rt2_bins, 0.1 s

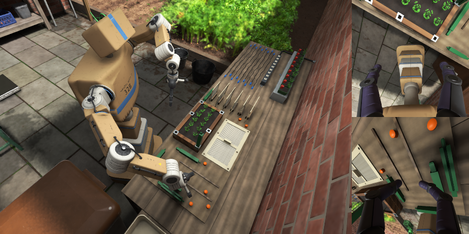R 464 -454 111, 21 36 -91, -80 -47 -37, 37, tips 0 -27 146, 0 27 146. L 347 -9 288, 0 0 -100, 0 -100 0, 126, tips 0 75 146, 0 -74 147. Base. Camera 403 -785 1073, -2 61 -79, 100 8 4

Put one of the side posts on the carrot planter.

0 125 116 125 113 131 145 179 128 128 128 128 128 128 128 128 128 128 128 128 0 128 128 128 128 128 128 128 128 128
